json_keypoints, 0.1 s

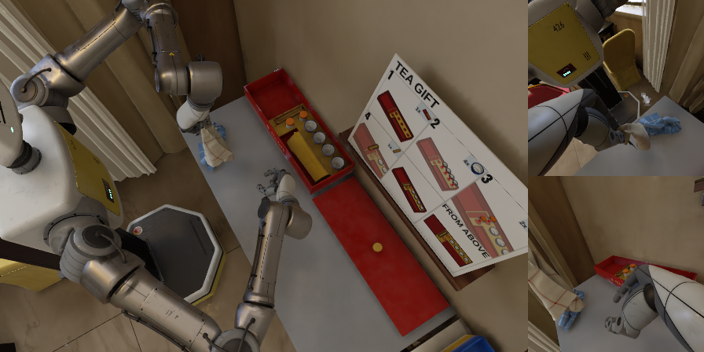R 544 -177 185, -40 63 -66, 85 53 -1, 17, tips 15 28 134, 17 75 136, 7 47 80, -11 44 72. L 456 -1 358, 32 8 -94, 94 -17 30, 0, tips 17 -42 135, 19 -57 136, 7 -48 67, -11 -46 60. Base. Camera 402 -562 1169, 14 37 -92, 88 -48 -6
{"right": {"points": [591.4, -252.7, 264.3, 528.3, -186.2, 184.7, 559.4, -167.0, 184.5], "thumb": [14.8, 27.9, 134.1], "index": [16.5, 74.7, 135.7], "middle": [7.1, 46.6, 80.3], "ring": [-10.7, 43.6, 71.6]}, "left": {"points": [417.0, -10.5, 471.1, 464.9, -2.3, 361.0, 446.2, 1.0, 354.9], "thumb": [17.1, -42.2, 135.0], "index": [18.6, -56.6, 136.1], "middle": [6.7, -48.3, 67.3], "ring": [-11.0, -46.3, 59.9]}, "base": [0.0, 0.0, 0.000]}

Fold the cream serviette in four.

{"right": {"points": [607.4, -225.0, 264.5, 534.8, -167.0, 186.2, 563.5, -143.0, 186.4], "thumb": [14.5, 27.1, 134.2], "index": [16.5, 74.9, 135.8], "middle": [7.0, 46.8, 79.8], "ring": [-10.7, 43.7, 71.9]}, "left": {"points": [417.4, -10.4, 470.7, 465.2, -2.2, 360.5, 446.5, 1.1, 354.4], "thumb": [19.5, -64.9, 126.3], "index": [21.8, -33.9, 126.3], "middle": [6.7, -48.3, 67.2]}}
